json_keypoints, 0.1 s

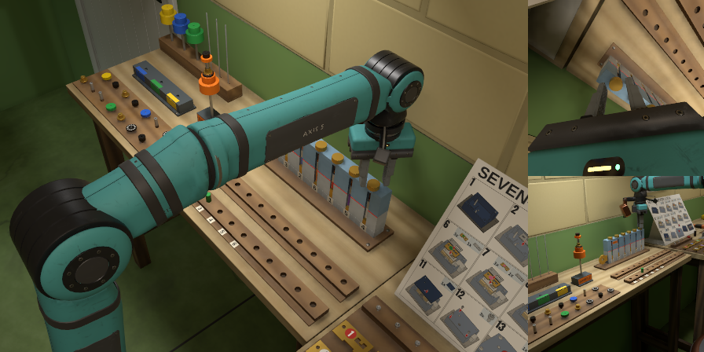R 657 -184 147, 0 -1 -100, -63 78 -1, 34. Camera -64 -468 885, 57 44 -70, 60 -80 -1
{"arm": {"points": [656.2, -182.7, 266.8, 673.4, -204.5, 147.0, 639.7, -162.8, 146.6]}}

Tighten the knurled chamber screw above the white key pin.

{"arm": {"points": [628.2, -179.8, 278.7, 671.8, -214.7, 162.6, 597.0, -158.9, 155.5]}}
